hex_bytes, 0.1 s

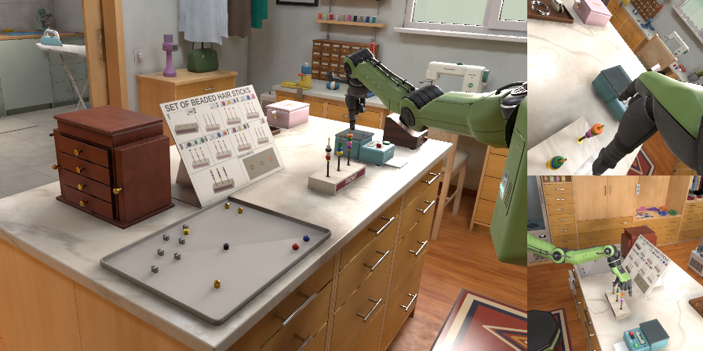R 296 364 1444, 9 100 -1, 18 -1 98, 72, tips 15 -12 123, 15 105 124, 6 44 74, -10 40 66. Base. Camera 551, 1 36 93, 100 -4 0

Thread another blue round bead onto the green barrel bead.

86378E7E37EA7C87CA60980084E8068007B9806800800800800800800800800800
